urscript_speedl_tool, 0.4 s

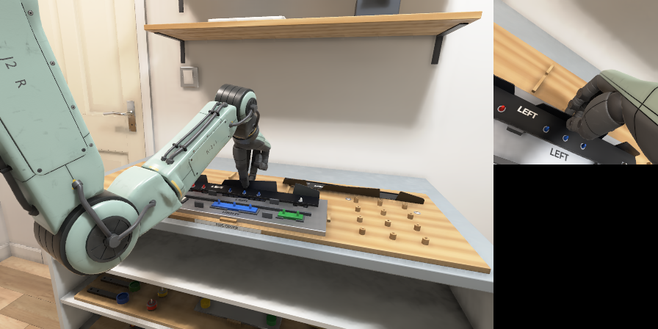R 8 249 728, 1 99 11, 37 -11 92, 0, tips 20 47 148, 33 64 150, 12 66 150, -14 52 67. Base. Camera 312, 1 27 96, 100 -3 0

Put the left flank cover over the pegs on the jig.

speedl(in_tool([0.000, 0.000, 0.000, 0.00, 0.00, 0.00]), a=5)
rq_move(230)
set_thumb([-0.002, -0.021, -0.001])
set_index([-0.001, 0.030, -0.002])
set_middle([0.001, 0.023, -0.002])
set_ring([0.000, -0.005, 0.008])
set_base([0.000, 0.000, 0.000])
